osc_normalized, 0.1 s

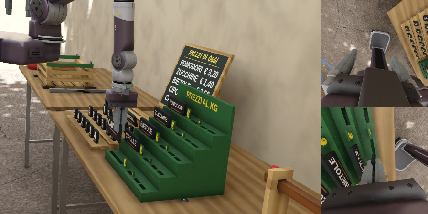R -4 -530 141, 1 0 -100, -70 71 0, 9. L 316 146 455, 0 0 -100, 0 -100 0, 94. Base. Camera -1290 -1150 545, 91 34 -22, 37 -92 9

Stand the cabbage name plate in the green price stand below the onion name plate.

[-0.032, -0.036, -0.100, 0.000, 0.000, 0.000, 1.00, 0.000, 0.000, 0.000, 0.000, 0.000, 0.000, -1.00, 0.000, 0.000, 0.000]
